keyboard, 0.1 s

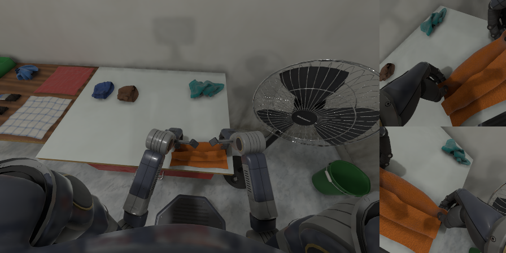R 153 602 283, -5 99 -10, -3 10 99, 5, tips 17 40 122, 22 60 126, 4 60 125, -13 54 122, -28 56 109. L -52 602 285, 4 99 -10, -14 -9 -99, 5, tips 17 -41 121, 21 -62 125, 4 -61 124, -12 -58 122, -28 -59 109. Base. Head 5 57. Camera 1431, 0 84 54, 100 0 0

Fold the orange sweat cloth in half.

R> r5 s1 x5 L> r4 s1 x5 thumb 0 -1 0
